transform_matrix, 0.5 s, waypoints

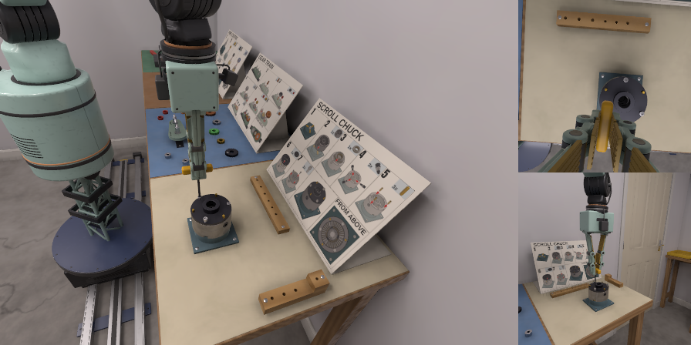R -226 -692 1055, 0 0 -100, -84 -54 0, 14. Base. Camera -640 -920 1419, 77 15 -62, 27 -96 9
matrix: 0.542 -0.841 -0.004 -0.226 -0.841 -0.542 0.000 -0.692 -0.002 0.003 -1.000 1.055; gripper: 0.014
base: 0.000 0.000 0.000

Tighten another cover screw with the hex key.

matrix: -0.167 -0.986 -0.004 -0.227 -0.986 0.167 0.001 -0.691 0.000 0.004 -1.000 1.052; gripper: 0.011
